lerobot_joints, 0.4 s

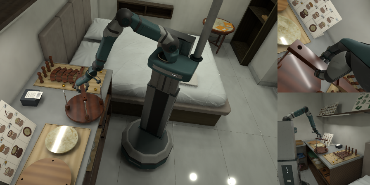R joints 52 55 105 -18 -7, 420 -439 1045, -5 -5 -100, 70 -72 0, 24, tips 15 27 124, 23 65 125, 5 66 125. Torso joints 930. Base. Camera 1148 271 2048, -66 -26 -71, -46 88 11
{"j1.pos": 51.7, "j2.pos": 55.5, "j3.pos": 105.0, "j4.pos": -17.7, "j5.pos": -7.2, "grip.pos": 25, "thumb_x.pos": 14.7, "thumb_y.pos": 26.5, "thumb_z.pos": 124.1, "index_x.pos": 23.0, "index_y.pos": 65.1, "index_z.pos": 124.9, "middle_x.pos": 5.5, "middle_y.pos": 65.9, "middle_z.pos": 125.5, "t1.pos": 929.9, "forward.pos": 0.0, "left.pos": 0.0, "turn_left.pos": 0.0}

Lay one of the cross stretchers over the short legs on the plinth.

{"j1.pos": 51.0, "j2.pos": 55.1, "j3.pos": 105.8, "j4.pos": -18.6, "j5.pos": -5.4, "grip.pos": 10, "thumb_x.pos": 14.8, "thumb_y.pos": 55.5, "thumb_z.pos": 113.1, "index_x.pos": 21.5, "index_y.pos": 51.1, "index_z.pos": 120.2, "middle_x.pos": 5.5, "middle_y.pos": 50.9, "middle_z.pos": 118.5, "t1.pos": 929.9, "forward.pos": 0.0, "left.pos": 0.0, "turn_left.pos": 0.0}
